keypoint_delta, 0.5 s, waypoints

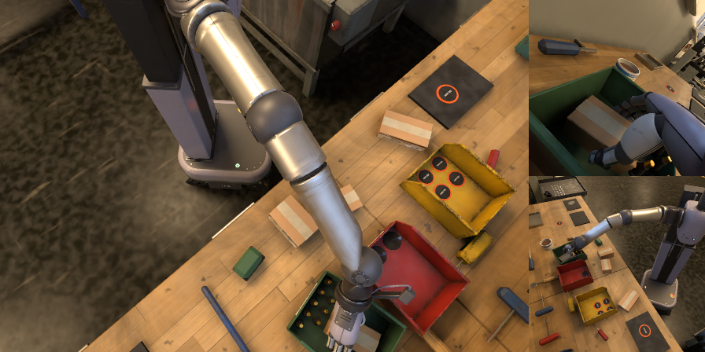R 179 733 -99, 27 94 -21, -48 -5 -88, 65, tips 13 1 104, 18 79 105, 3 78 105, -11 78 103. Camera 772, 0 95 32, 100 0 0

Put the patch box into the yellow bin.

R501453504502501503497500495t500499500i500500500m500500500r500500500
